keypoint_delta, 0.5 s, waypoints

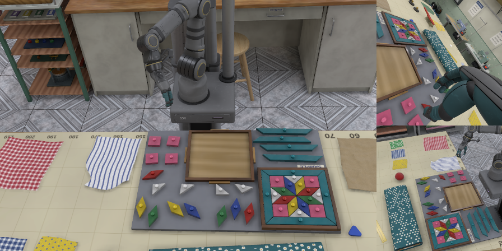R -149 996 1132, 0 100 0, 36 0 -93, 37, tips 13 13 105, 20 62 106, 5 64 105. Base. Camera 1270, -5 71 70, 100 7 0

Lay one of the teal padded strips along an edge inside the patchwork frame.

R629556515495499475507499524t500509499i500492499m500492499 B500500500
